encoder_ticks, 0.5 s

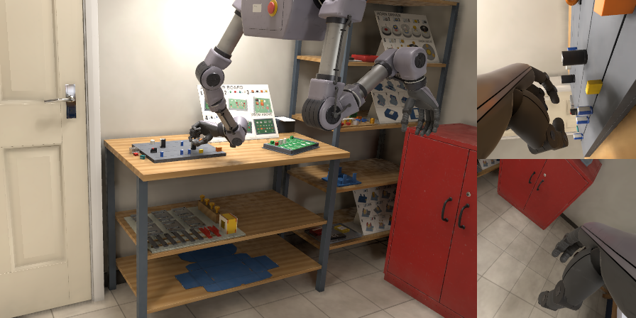R joints -15 3 140 0 -100 0, 313 -288 283, -21 -5 -98, 98 0 -21, 60, tips 15 9 125, 24 84 126, 5 84 125, -14 85 122, -36 84 110. L joints -29 18 66 -26 -100 91, -68 541 69, -87 7 -49, 7 -97 -25, 12, tips 15 -27 108, 23 -65 109, 5 -44 74, -11 -40 66, -27 -38 60. Torso joints 659. Base. Camera -896 -1263 564, 49 83 -27, 87 -50 6
1878,2081,3640,2045,910,2049,60,15,9,125,24,84,126,5,84,125,-14,85,122,-36,84,110,1716,2254,2797,1755,911,3078,12,15,-27,108,23,-65,109,5,-44,74,-11,-40,66,-27,-38,60,659,0,0,2048

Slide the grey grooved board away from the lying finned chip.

1878,2078,3640,2043,911,2046,60,15,9,125,24,84,126,5,84,125,-15,86,122,-36,84,110,1674,2273,2892,1775,855,3059,11,15,-28,108,22,-64,109,5,-44,74,-11,-41,66,-27,-38,60,659,0,0,2048
